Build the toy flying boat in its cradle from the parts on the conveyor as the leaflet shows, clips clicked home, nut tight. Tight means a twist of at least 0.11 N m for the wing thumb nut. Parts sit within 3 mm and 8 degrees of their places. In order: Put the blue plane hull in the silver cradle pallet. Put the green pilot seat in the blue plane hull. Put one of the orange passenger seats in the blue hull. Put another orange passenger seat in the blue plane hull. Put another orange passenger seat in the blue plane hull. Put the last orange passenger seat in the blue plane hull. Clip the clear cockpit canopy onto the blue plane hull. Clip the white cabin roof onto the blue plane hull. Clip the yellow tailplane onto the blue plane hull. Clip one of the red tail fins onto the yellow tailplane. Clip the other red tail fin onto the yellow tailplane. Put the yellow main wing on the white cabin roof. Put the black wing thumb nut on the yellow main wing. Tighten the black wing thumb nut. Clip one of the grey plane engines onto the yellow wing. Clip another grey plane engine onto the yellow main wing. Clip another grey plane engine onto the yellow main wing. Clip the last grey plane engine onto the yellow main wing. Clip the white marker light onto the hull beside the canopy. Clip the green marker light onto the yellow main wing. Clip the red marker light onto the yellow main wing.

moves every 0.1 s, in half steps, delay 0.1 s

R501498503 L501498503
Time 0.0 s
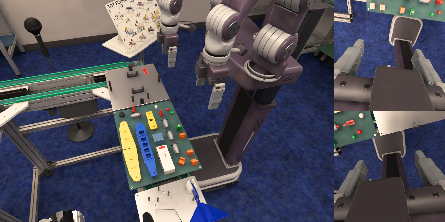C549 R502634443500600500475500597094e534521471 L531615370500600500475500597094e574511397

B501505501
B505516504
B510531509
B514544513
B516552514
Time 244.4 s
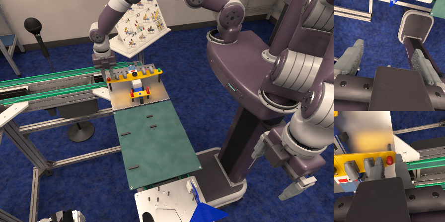C549 R432663447500600500405500468024e485560451 L560614305500600501469500595094e583515354

R523410503500506500500
R546416509500516500500
R568432515501526498500
R584454517501532498500
R590474518501534498500
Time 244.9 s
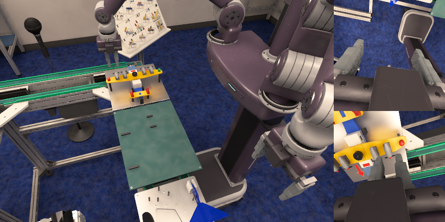C549 R445644449499600500401499484024e497540453 L560614305500600501469500595094e583515354

R592484519499536497500
R592486519499536497500
R592488519499536497500
R593488517499536497500
R593488517501536498500
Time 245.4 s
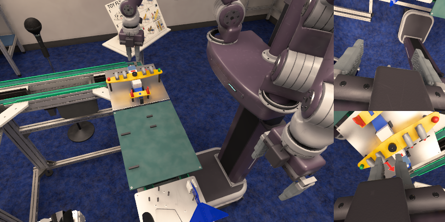C549 R466641453499600500401499513024e507530455 L560614305500600501469500595094e583515354

R590486518501536498500
R582488517501532498500
R571490514499528497500
R552494510499520497500
R535496509501514498500
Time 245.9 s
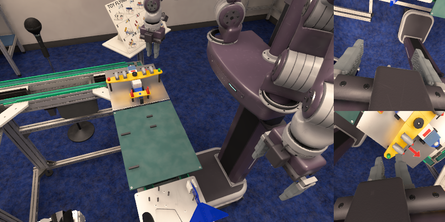C549 R487638457499600500409499541024e522520458 L560614305500600501469499595094e583515354

R519498506
hold
hold
hold
hold
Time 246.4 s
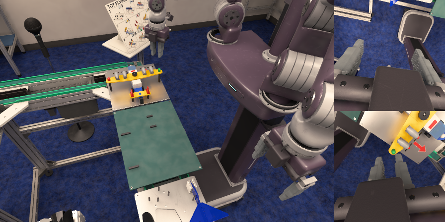C549 R489638457500600500410500544024e523520458 L560614305500600501469499595094e583515354

hold
hold
hold
hold
hold
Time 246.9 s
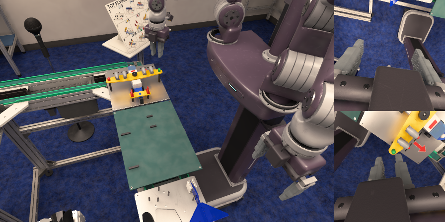C549 R490638457500600500410500544024e523520458 L560614305500600501469499595094e583515354

hold
